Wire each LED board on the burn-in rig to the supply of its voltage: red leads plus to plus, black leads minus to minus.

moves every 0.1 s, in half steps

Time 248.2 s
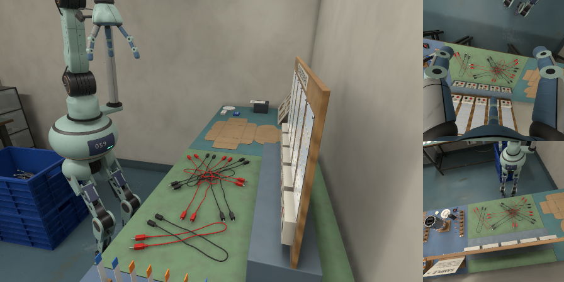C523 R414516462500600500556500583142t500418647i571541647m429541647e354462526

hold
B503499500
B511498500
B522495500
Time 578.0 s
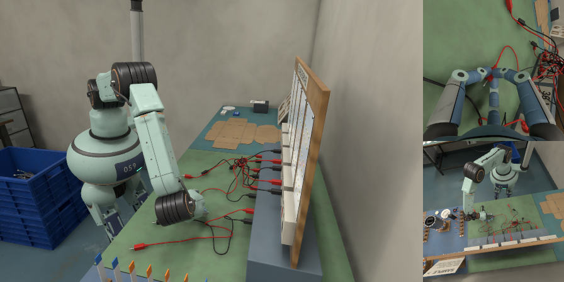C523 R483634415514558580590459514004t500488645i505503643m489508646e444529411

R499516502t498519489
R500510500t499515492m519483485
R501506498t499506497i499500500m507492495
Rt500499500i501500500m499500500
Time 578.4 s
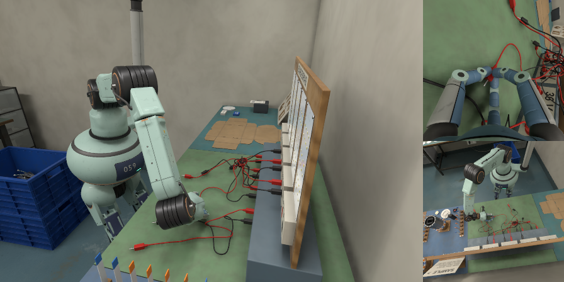C523 R483636415514558580590459514005t500487645i505503643m489509646e444531411

Rt500497500i503502500m497501500
Rt500497500i504502500m497501500
hold
Rt500498500
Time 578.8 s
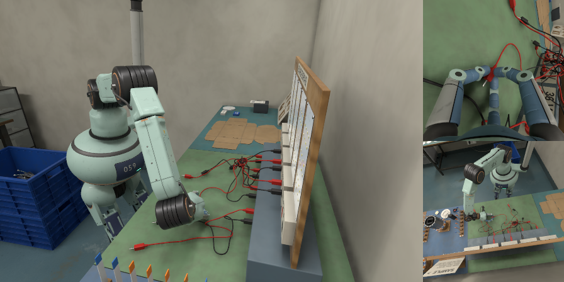C523 R483636415514558580590459514012t500485645i508505643m486510646e444531411

hold
hold
R500498500
R500494500
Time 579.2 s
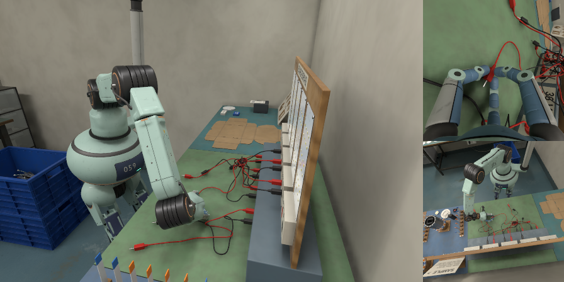C523 R483636415514558580590459514013t500483645i509505643m486510646e444531411

R500482496i503502501m499500500
R499472491t500499501i505503502
R498480493i506504503m498500500
Rt500498501i505503502
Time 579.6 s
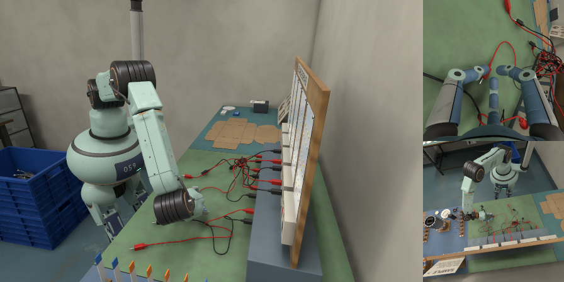C523 R483632414515558580590459514018t500482646i513508645m485510646e444528411

R500500500
Ri502501501
hold
R499496497500514500500
R499492497499528502500i501500500
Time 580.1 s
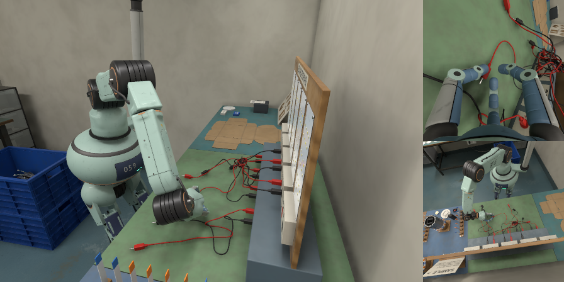C523 R483631413518558579591459510022t500481647i516509647m484510646e443527411

R496488499499534502500
R496486499500536500500
R500482496498538499500
R501482496497538501500
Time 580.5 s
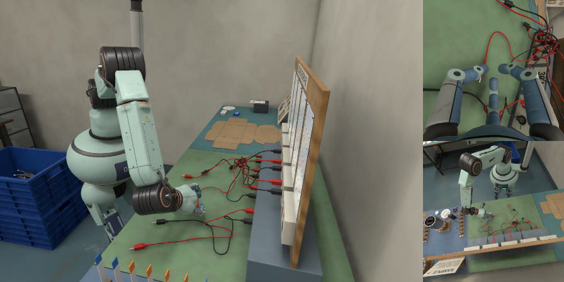C523 R483628413538559571590459485022t500481647i517509646m484510646e437518411

R503480497499536502500
R505478498500536500500
R506476496500536500500
R507474494499536502500
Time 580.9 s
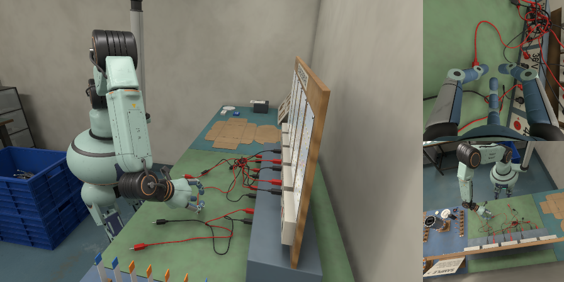C523 R485624412556560558583460461022t500481647i517509646m484510646e433509413

R510476497499536502500
R511480498500536500500
R511482500500536500500
R510484502499536502500
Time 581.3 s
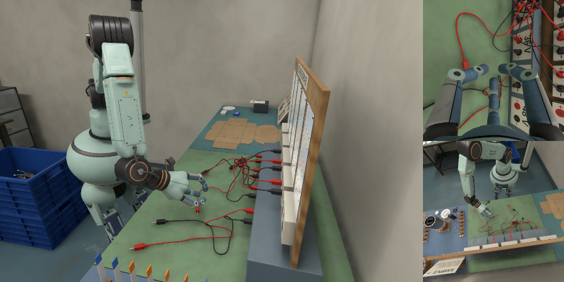C523 R488619410569560540570461440022t500481647i517509646m484510646e431501418

R511486504499536502500
R511488506500536500500
R507490509500536500500
R506494513499536502500
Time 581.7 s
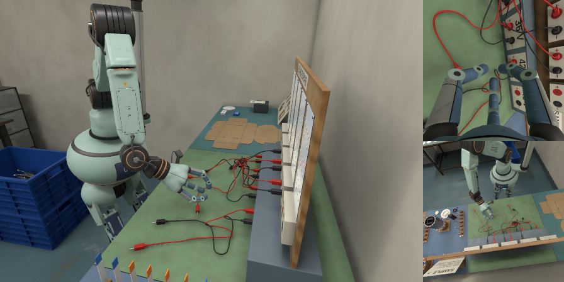C523 R490617411576561522553461425022t500481647i517509646m484510646e432495423

R507496515499536502500
R504500517500536500500
R502502518500536500500
R500504522499538502500
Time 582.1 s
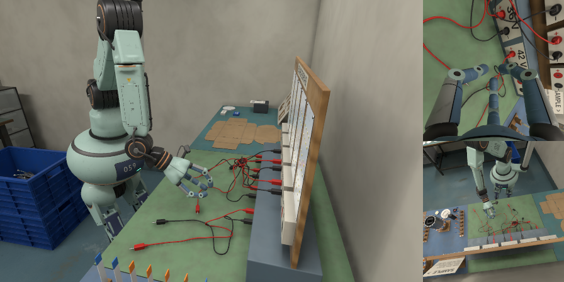C523 R491616414578562498529462412022t500481647i517509646m484510646e435491429

R498506523499538502500
R496510522500536500500
R493512523500536500500
R493514525499538502500
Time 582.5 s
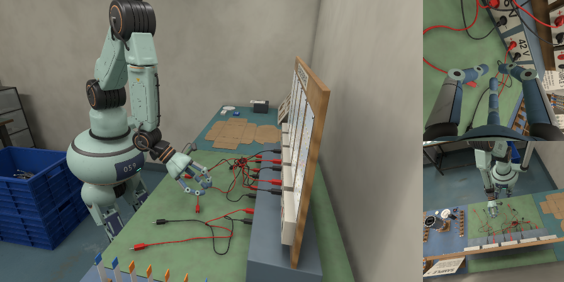C523 R490618418574563477504462408022t500481647i517509646m484510646e442492436

R491514524499538502500
R489516524500538500500
R490516522498536499500
R490516522499538502500
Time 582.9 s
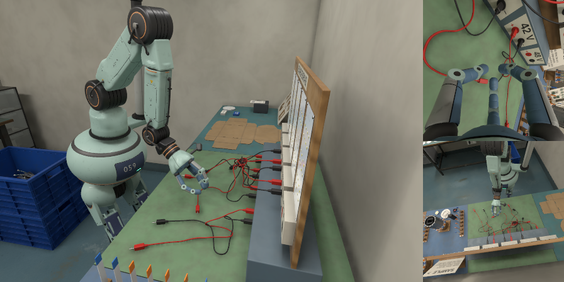C523 R488621422566563460481462409022t500481647i517509646m484510646e453495445

R489516519499538502500
R489514517499538502500
R492514514500538500500
R493514512500536500500
